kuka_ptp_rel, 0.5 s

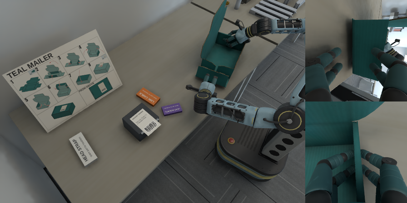R joints -14 19 -30 112 -20 -54 132, 435 -139 790, 70 2 -71, 4 -100 1, 6, tips 19 -10 128, 19 12 129, -19 13 129, -19 -8 128. L joints -11 36 -2 84 103 -74 76, 379 229 805, 18 -88 -44, 5 -44 90, 58, tips 19 37 131, 19 -37 131, -19 -38 131, -19 37 131. Torso joints 746. Base. Camera 221 946 1619, 33 -48 -81, -83 -56 -1

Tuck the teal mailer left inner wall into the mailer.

R: GRIP(0.0)
L: PTP_REL {A1 3.08, A2 -3.57, A3 -5.09, A4 1.98, A5 -4.28, A6 3.58, A7 3.75}
L: GRIP(58.5)
